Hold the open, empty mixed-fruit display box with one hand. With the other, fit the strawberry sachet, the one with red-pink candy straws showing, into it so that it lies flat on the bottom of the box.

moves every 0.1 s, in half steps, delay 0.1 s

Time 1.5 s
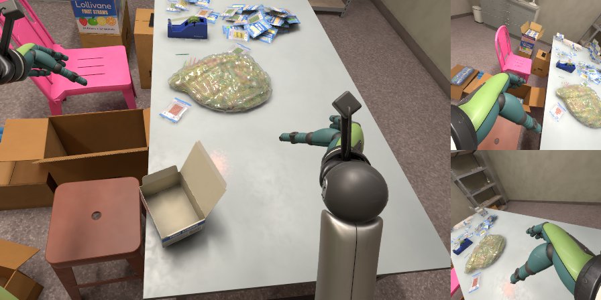C552 R556600345465560572590500543096t515488623i521606624m504606625r487607622l472604602e545621229 L427618392563566540563486424096t515512623i521394624m504394625r487393622l472396602e358631308

hold
Rt500499499i500502499
Rt500492497i500509496m500505498r500503499
Rt499485492i500517490m500514492r500509495l499505497
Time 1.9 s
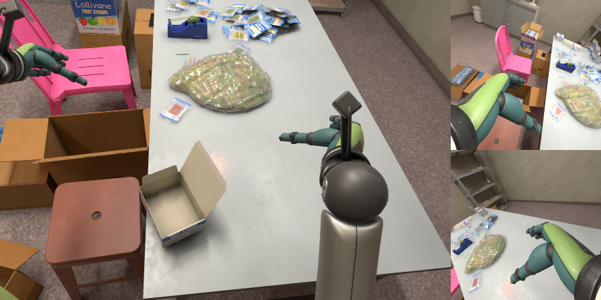C552 R556600345465560572590500543096t515488623i521606624m504606625r487607622l472604602e545621229 L427618392563566540563486424096t515512623i521394624m504394625r487393622l472396602e358631308

Rt501480487i500522484m500516489r500515490l499511492
Rt501483487i500517487m500515488r500517488l498518484
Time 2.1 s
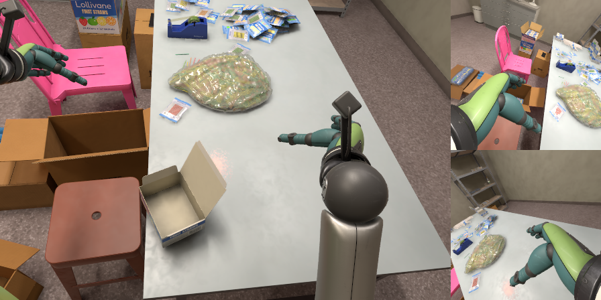C552 R556600345465560572590500543096t515477618i521615620m504615621r487612619l471607601e545621229 L427618392563566540563486424096t515512623i521394624m504394625r487393622l472396602e358631308

Rt499491491i500510490m500509492r500511491l499513487
Rt499495495m500508493r500508494
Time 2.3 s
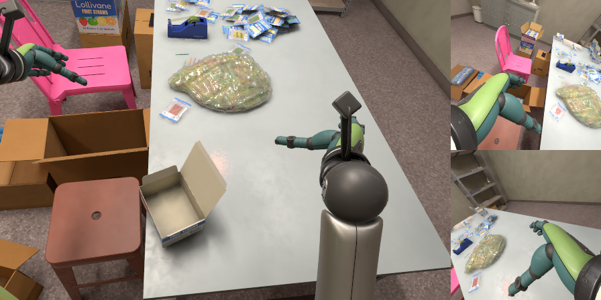C552 R556600345465560572590500543096t516467611i521627610m504624613r487624611l470619591e545621229 L427618392563566540563486424096t515512623i521394624m504394625r487393622l472396602e358631308

Rt500498497m500505496r500506495l499504495
Rt501500500i500498501m500501500r500502498l500501498 Lr500501500
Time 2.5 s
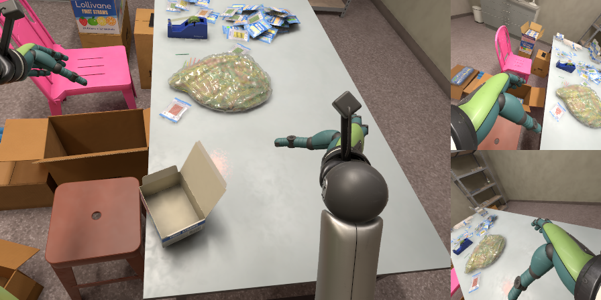C552 R556600345465560572590500543096t515465607i521629608m504627610r487626608l471621589e545621229 L427618392563566540563486424096t515512623i521394624m504394625r487393622l472396602e358631308

R497504496t500505505i500493506m500496505r500495504l501497504 L504502504500506504500t500494501i500506501m500506500r500506500l500504502
R490508493t500505505i500493505m500495504r500495504 L514508512499518511500t500489501i500511501m500512500r500512500l500509504
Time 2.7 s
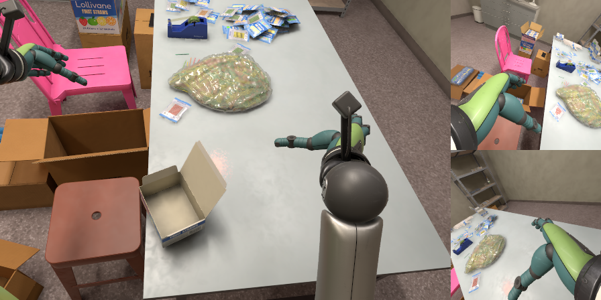C552 R556600344465560572590500543096t515464607i521629608m504629609r487629606l471621588e544621228 L427618392563567540563487424096t515512623i521395624m504394625r487394622l472396602e357631309

R481518484t500505505i500494505m500494505r500495504 L528516521497534519500t500488501i500512501m500512500r500512500
R471532474497498501500t500504503i500495503m500494504r500496504 L541522530495548529500t500487500i500512500m500512500r500512500
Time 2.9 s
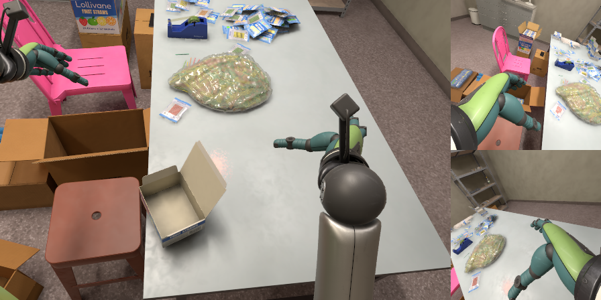C552 R554601343465560572590500543096t515468611i521623613m504626613r487625610l472617592e543622226 L429620394562570534557489418086t515504624i521403626m504402625r487402622l472402605e356629313

R456544462 L549526536497558532500t500488500i500511500m500512500r500512500l501506503
R447554453497498501500t500503501 L551526537500564531500t500488500i500511500m500512500r500512500l501510503
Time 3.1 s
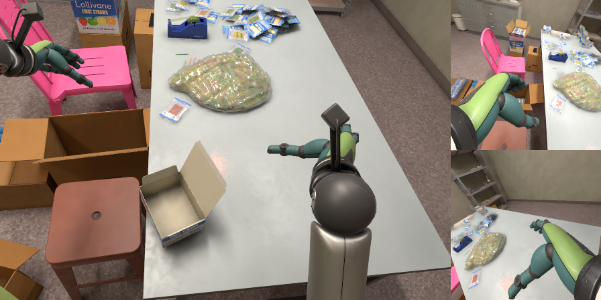C552 R551606340464561571590501544096t515471613i521621614m504622616r487623612l472617592e539624221 L434623397559578521541493409072t515496624i521410626m504409625r488409622l472405606e355624321

R439562447496498500500i500501500m501500500 L552528535503566530500t500487500i500511500m500512500r500512500l501515502
R437566443t500503501i500498501m500499500 L554530536506568528500t500489500i500511500m500512500r500512500l500514501
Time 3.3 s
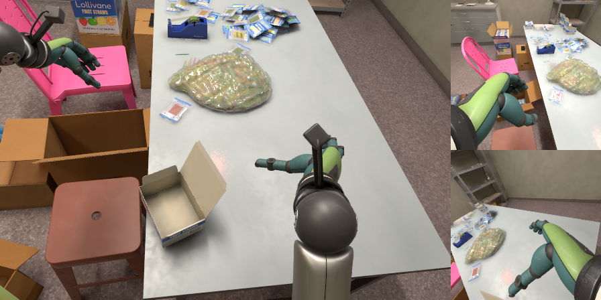C552 R545612334464562570590502545096t515472614i521620615m504621616r487621613l472617592e533627213 L439626400553585507518497402057t515489624i521417626m504417625r488417622l473412609e355620329

R435566443497498501500t500499499i500500501m500500501 L554530534509568522500t500490500i500512500m500512500r500512500l500512500
R434566444497498501500t500500501i500498501m500499501e435500420 L554528534512568522500t500491500i500513500m500512500r500512500l500512500
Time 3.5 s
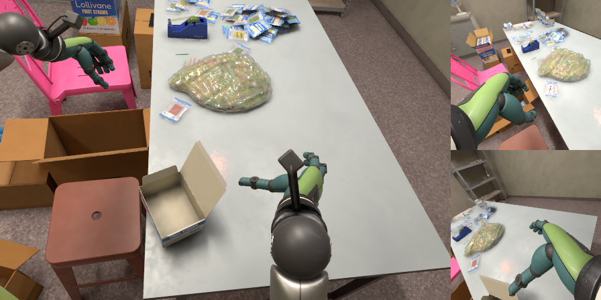C552 R538619328464562569589502545096t515474614i521619615m504620616r487621613l472617592e526628204 L444630404544590496493499400042t515482624i521424626m504425625r488425622l473421609e356615335

R436566445496498500500t500506504i500495502m500497501e434494422 L555530532515568519500t500491500i500506500m500507500r500505500l500511500
R436568445496498500500t500498499i500500499m500500499 L556530531520568514500t500492500i500506500m500505500r500505500l500505500
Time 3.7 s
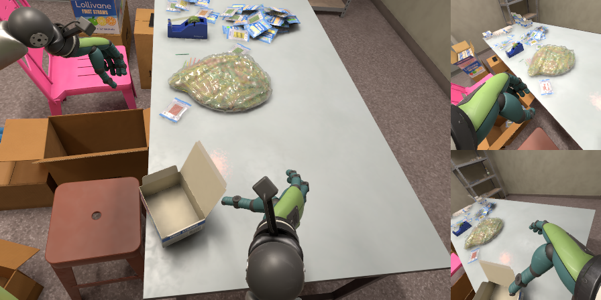C552 R530627322463563568589503545096t515473614i521619616m504620617r487621613l472617592e518627196 L450633407535593490468502405029t515477625i521432626m504432625r488432622l473429609e360612341

R436570450497498501500t500499499i500501500m500500499 L554530527523566512500t500496500m500504500r500503500l500504500
R436574459496498503500t500504502i500498502m500499501 L554532527527566509500t500500499i500502500m500501500l500502500
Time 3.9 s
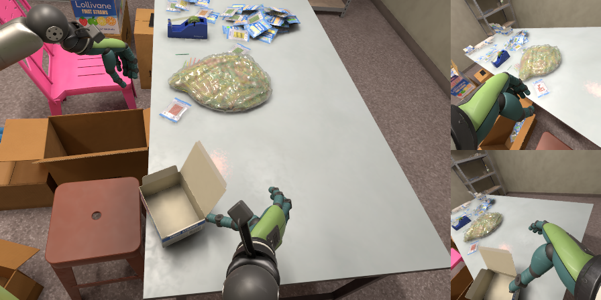C552 R523634316463564567589503546096t515474615i521617616m504619617r487621613l472617592e509626188 L455636411527596489445506417022t515472625i521434626m504434625r488434622l473432609e364609346

R438578471496498500500t500513506i500492504m500496502 L554534527532564507500t500494498i500505499m500503499r500502500
R443582485496498500500t500499499i500502499m500501500 L552536526536564505500t500498500i500501500m500501500r500501500
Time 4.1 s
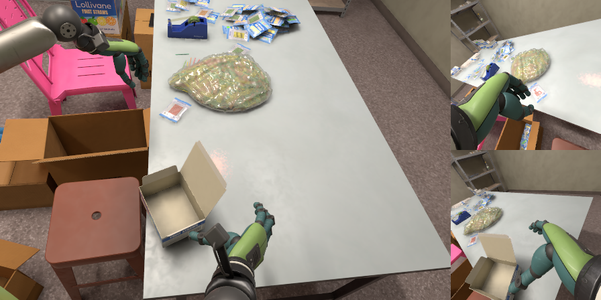C552 R516642312462565566588504547096t515477616i521616617m504618617r487621613l472617592e500625184 L461640414522597493426511433021t515472624i521436626m504436625r488435622l473434609e370608349

R452578498497498501500 L549540523539562502500t500496499i500503499m500502499
R463570511497498501500 L544542520545558500500t501492498i500504498m500503499
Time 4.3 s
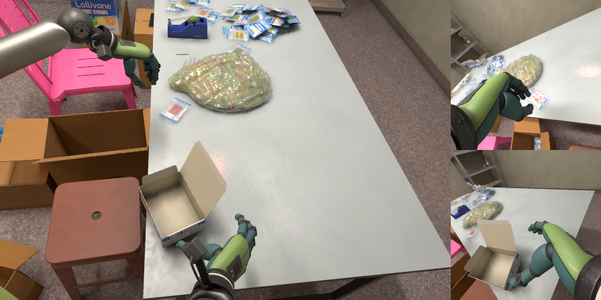C552 R510651311462566565588505547096t515479617i521616618m504618617r487621613l472617592e494625183 L466644417519598501413518455016t515469624i521438625m504437625r488436622l473434609e375607351

R473556518497498501500 L540544518549554500500t500501501i500499500m500499500
R481544520t500499500 L537546519554550500500i500497501
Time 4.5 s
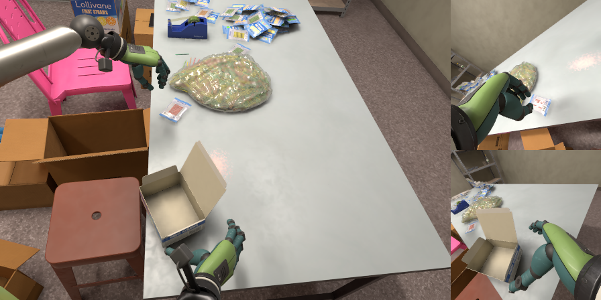C552 R507657312461566564588505548096t515475615i521619616m504620617r487621613l472617592e491626184 L470648419520598510407522472012t515466623i521440625m504438624r488436622l473434609e378607351

R487530516e496510516 L536554514557546502500m500498501
R495518511e501506512 L532558512559540503500
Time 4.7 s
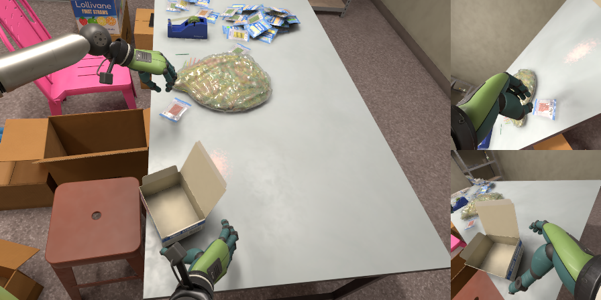C552 R505663314461567564588506548096t515474615i521620616m504620617r487621613l472617592e489628187 L475654422524593528403525500016t515468624i521438625m504437625r488436622l473434609e385610350

R497510505 L527560509561534504500t500501500
L521556506558528505500
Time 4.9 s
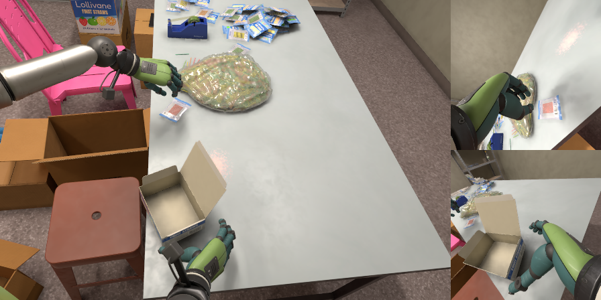C552 R504664315461567564588506548096t515474615i521620616m504620617r487621613l472617592e489629188 L479660424528585544404522519017t515469625i521437625m504436625r488436622l473434609e388612348

R500500500 L513546502544518506500
L507528504524508505500
